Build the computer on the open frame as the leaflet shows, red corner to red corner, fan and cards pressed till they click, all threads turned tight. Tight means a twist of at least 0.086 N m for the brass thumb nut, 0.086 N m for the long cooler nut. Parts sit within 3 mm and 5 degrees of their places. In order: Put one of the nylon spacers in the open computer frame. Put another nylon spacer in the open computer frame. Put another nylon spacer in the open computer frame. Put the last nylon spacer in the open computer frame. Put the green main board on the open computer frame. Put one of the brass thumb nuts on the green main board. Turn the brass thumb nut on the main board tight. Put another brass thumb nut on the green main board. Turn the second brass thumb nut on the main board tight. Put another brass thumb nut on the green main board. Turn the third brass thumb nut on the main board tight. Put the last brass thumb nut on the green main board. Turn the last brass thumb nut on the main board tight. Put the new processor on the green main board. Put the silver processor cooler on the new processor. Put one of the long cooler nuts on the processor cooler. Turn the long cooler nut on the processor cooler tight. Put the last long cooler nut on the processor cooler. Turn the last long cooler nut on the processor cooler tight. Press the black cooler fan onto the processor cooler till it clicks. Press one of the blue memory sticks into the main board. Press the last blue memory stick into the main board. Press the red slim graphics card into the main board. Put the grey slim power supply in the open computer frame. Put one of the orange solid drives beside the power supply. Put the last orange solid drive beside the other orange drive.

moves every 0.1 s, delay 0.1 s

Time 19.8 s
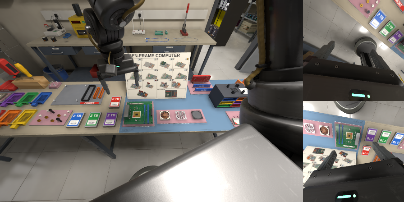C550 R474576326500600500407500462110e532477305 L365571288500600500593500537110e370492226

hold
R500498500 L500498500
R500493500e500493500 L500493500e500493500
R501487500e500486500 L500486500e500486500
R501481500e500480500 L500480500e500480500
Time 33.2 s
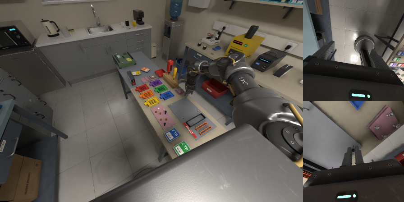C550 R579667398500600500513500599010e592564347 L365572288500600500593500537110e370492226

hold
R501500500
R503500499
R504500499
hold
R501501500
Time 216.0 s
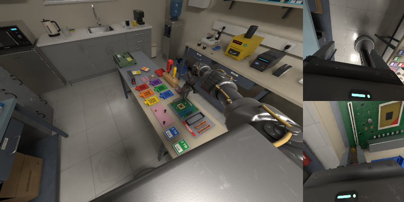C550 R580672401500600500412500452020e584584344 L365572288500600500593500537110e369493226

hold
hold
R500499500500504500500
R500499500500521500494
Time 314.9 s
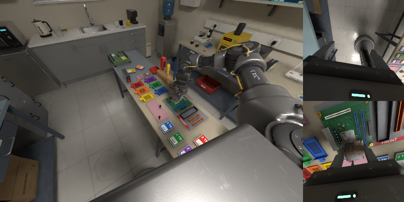C550 R555654383500600500548500412057e594554346 L365571288500600500593500537110e370492226

R502516510501498500500
R501510505
R500504501500499500500
hold
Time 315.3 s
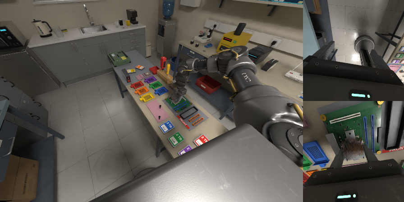C550 R556661388500600500551500414057e589559348 L365571288500600500593500537110e370492226

hold
R500499500
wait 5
R500499500500501500500
hold
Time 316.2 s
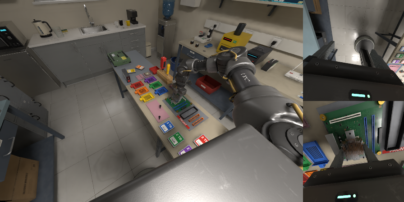C550 R556662388500600500552500414057e589559348 L365571288500600500593500537110e370492226

R500500501500501500500
R500502500
R500504500
R500504500
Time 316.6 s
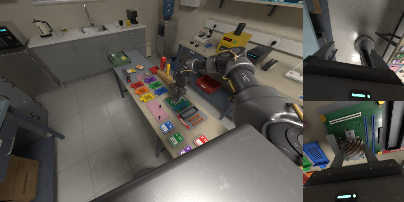C550 R556662388500600500551500414057e589559348 L365571288500600500593500537110e370492226

R500504500
R500504499
R500504499
R500504500
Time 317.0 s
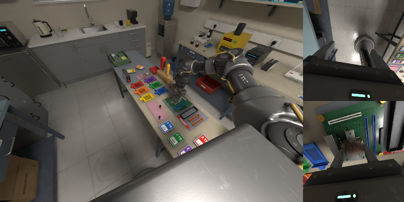C550 R556665388500600500551500414057e588561348 L365571288500600500593500537110e370492226

R500504500
R500504500
R500504500
R500504499
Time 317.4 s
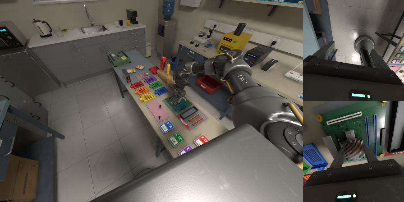C550 R556667388500600500551500414057e588562348 L365571288500600500593500537110e370492226

R500503499
hold
R500500500
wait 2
R500500500500500500510
hold
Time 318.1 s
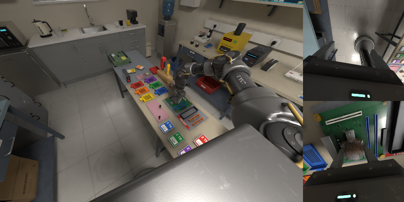C550 R556668388500600500551500414057e587563348 L365571288500600500593500537110e370492226

hold
hold
hold
hold
R500490500
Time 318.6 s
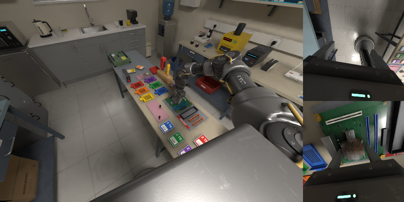C550 R556668388500600500551500414067e587563348 L365571288500600500593500537110e370492226

R499473499500498500500
R495466497500494500461
R489472495500489500500
R481482492500480500500
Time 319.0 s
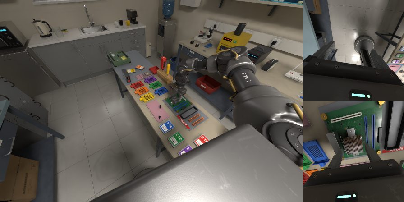C550 R555659388500600500554500416066e589557348 L365571288500600500593500537110e370492226

R473492488500471500500e485488504 Le500501500
R467498485499463499500
R461499483500458500500
R459502482500456500500
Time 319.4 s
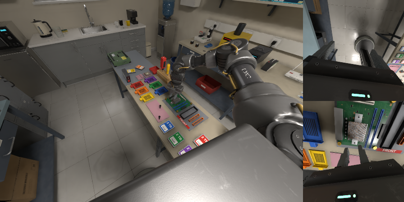C550 R545654383500600500583500444028e584552349 L365571288500600500593500537110e369492226

R461507481500457500500
R466511484500462500500e475507505
R472514487500469500500e478511504
R480514491500478500500
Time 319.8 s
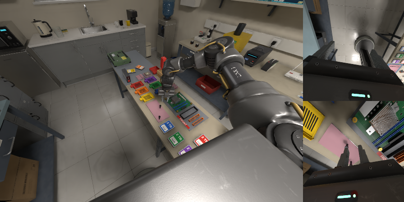C550 R528657376500600500600500503028e573552352 L365571288500600500593500537110e370492226

R488511494500486500500
R494506497500493501500
hold
hold
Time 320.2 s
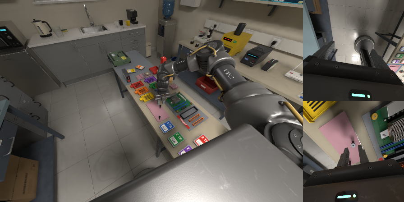C550 R522661373500600500596500527028e567555352 L365571288500600500593500537110e370492226

hold
hold
R500501501500499500500
R500502500500496500500
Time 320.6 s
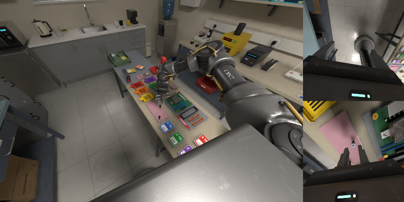C550 R522661373500600500596500527028e567555352 L365571288500600500593500537110e370492226

R500504500500493500500
R500505500500490500500
R500507501500488499500
R500510501500488499500
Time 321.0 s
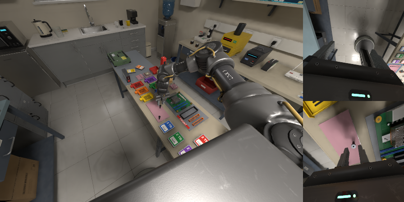C550 R522663373500600500592500538028e566556352 L365571288500600500593500537110e370492226

R499511500500491500500e499513500
R500511500500493501500e502514500
R501509500500496500500e501509499
R500506500500498500500
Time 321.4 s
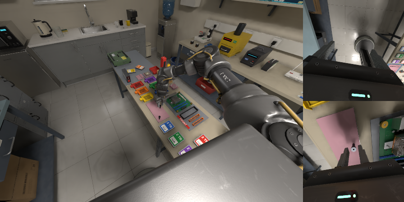C550 R522668374500600500587500550028e565560352 L365571288500600500593500537110e370493226

hold
hold
R500500500500500500482
hold
